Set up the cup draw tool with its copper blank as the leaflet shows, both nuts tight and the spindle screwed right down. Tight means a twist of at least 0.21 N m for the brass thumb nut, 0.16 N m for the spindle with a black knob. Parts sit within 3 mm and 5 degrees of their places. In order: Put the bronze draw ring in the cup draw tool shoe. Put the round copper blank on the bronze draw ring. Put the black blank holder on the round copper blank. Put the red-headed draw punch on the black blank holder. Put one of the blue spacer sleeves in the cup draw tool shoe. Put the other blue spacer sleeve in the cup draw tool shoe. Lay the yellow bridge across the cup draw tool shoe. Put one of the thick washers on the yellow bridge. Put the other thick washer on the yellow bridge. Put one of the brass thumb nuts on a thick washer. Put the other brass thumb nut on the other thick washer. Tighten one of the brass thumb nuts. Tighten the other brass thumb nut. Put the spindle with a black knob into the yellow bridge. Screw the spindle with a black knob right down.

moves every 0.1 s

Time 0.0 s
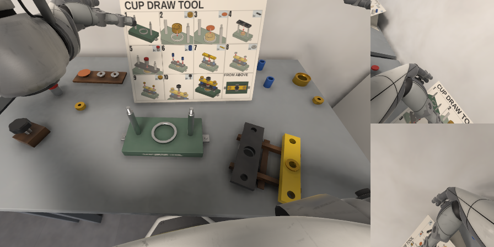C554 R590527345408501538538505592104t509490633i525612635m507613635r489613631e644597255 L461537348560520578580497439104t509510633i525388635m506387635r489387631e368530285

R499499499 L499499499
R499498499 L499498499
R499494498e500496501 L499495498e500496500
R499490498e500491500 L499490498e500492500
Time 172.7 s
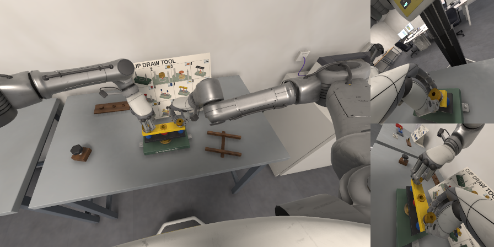C554 R496642354500600499420501561023t515531634i527570635m507570636r489546560e603572329 L459642347501600501438500579024t515470634i526429635m506432635r489454560e390565305

R501500499502553500500t499514496 L497499497499552502500t499487496m500507497
R501500499501553500500t499514496 L497499498500552502500t499486496e542500521
R501500499501553499500t499514496 L496499498500552502500t499486497
R501500499501544498500t499514496e460528503 L496499499500545502500t499486497m501506498
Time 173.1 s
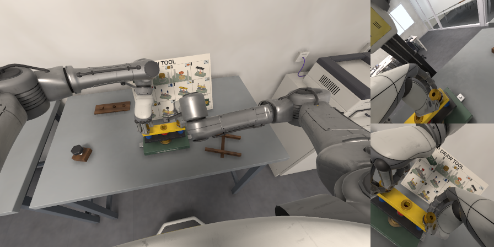C554 R496643354498600499483500599023t515530634i527570635m507570635r489546560e593592328 L460643347502600500508500600024t515471634i526430635m506433634r489454560e405565313

R500499499501525498500t499515496 L496499499500526502500t499485496
Rt499515496 Lt499485496i499508498
R501499499t499515496 Lt499485496
Rt499515496 Lt499485496
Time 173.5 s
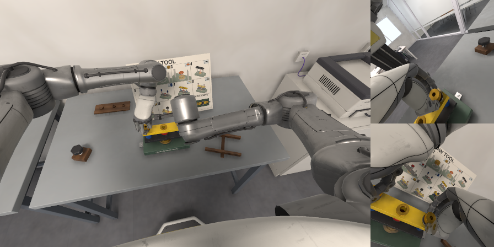C554 R496643354499600500497500600023t515530634i527569635m507569635r489546560e586596328 L460643347501600500522500598024t515471634i526430635m507432635r489454560e409565315

Rt499515496e500504498 Lt499485496
Rt498515496i498491498e499517490 Lt499485496
Rt498515496e498529483 Lt499485496
Rt498516496e495534479 Lt499485496
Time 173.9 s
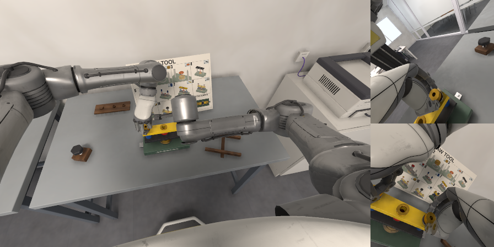C554 R496643354500600500497500600023t515530634i527569636m507569635r489546560e585602325 L460643347501600500522500598024t515471634i526430635m507432635r489454560e409565315

Rt498515495e495529482 Lt499485496
Rt498516495m500491496 Lt499485496
Rt498515495 Lt499485496
Rt498515496 Lt499485496
Rt498516496 Lt499485496
Rt498516496 Lt499485496
R500499499500500500500t498516496 L500499499500500500500t499485496
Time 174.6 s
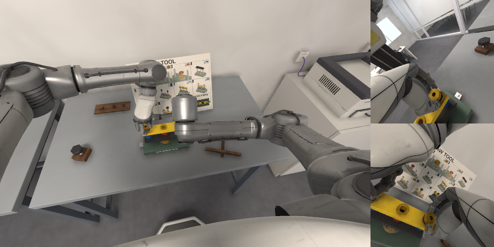C554 R496643354500600500497500600023t515530634i527569636m507569635r489546560e584609320 L460642347501600500522500598024t515471634i526430635m507432635r489454560e409565315

Rt498516495 Lt499485496m500505498
Rt498516496 L499499499t499485496
Rt498516496 Lt499485496i498509497
R500499499500500500500t498516496 L500499499t499485496
Rt498516496 Lt499485496
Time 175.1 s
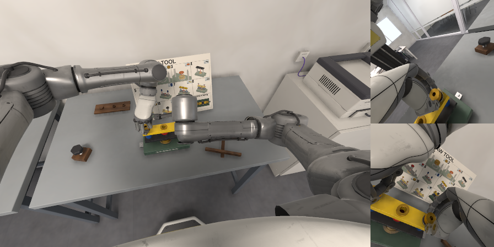C554 R496643354499600500498500600023t515529634i527568635m507569635r489546560e584610320 L460642347501600500522500598024t515471634i526430635m507433635r489454560e410565315

Rt498516496 Lt499485496
Rt498517496 Lt499485496
R500499499500500500500t498517496 Lt499485496
Rt498517496 Lt499486496
Rt498517495 Lt499486496
Rt498517495 Lt499486496
Rt498515496i498493498m500492497 Lt499487497i499508498m500504499
R501499499500497500500t499507499i499497499m500496499 L498499499500498500500t499494499i499504499m500502500
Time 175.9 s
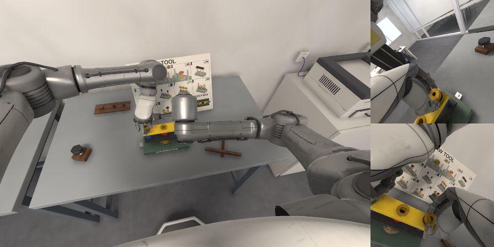C554 R496643354499600500498500600023t515529634i526568635m507569635r489546560e584610320 L460642347501600500522500598024t515471634i526430635m507432635r489454560e410565315

R502499498500492499500t500499500i501500500m499500500 L496499500500494501500t500501500i499500500m500500499
R502500498500477499500i500501500m500501500 L496499500500478501500i500499500m500500499
R501500499500459500500t500499500e540471503 L497499500500459500500m500499500
R500500498500447500500t500499500i499500500m500501500 L497499499500447500500t500500499i500499500
